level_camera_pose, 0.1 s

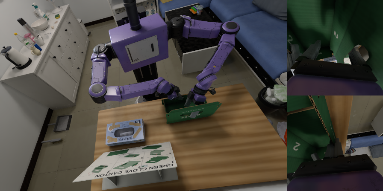R 94 757 456, 54 84 6, -12 0 99, 5. L 133 715 338, -37 84 -40, 11 -39 -92, 91. Base. Camera 818, -16 82 54, 98 20 0
R524689364554584506488500599005 L533679335463584460511461408091 B500500500

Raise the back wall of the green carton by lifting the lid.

R524689364554584506488500599000 L533679338463582457511458410090
